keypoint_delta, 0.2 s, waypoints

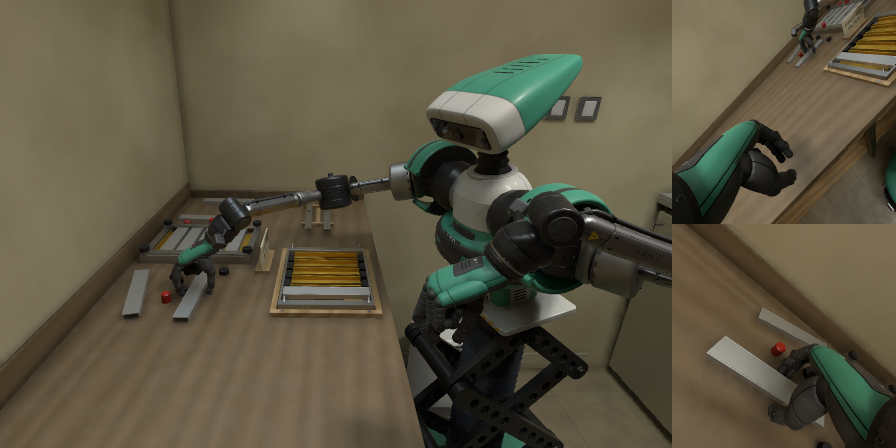R -330 558 918, 0 100 -1, -100 0 -2, 47, tips 15 16 125, 24 77 126, 6 78 125, -10 40 66, -21 39 60. L 170 378 518, 1 100 0, 98 -1 -21, 16, tips 15 -31 125, 23 -61 126, 7 -62 126, -10 -40 66, -21 -39 59. Base. Camera 573, 1 38 93, 100 -3 0

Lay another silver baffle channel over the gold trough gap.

R500502500504501500495501500t501500500i500500500m500499500l500500500 L500500500504500499495500501t500500500m500500500r500500500l500500499 B500500500
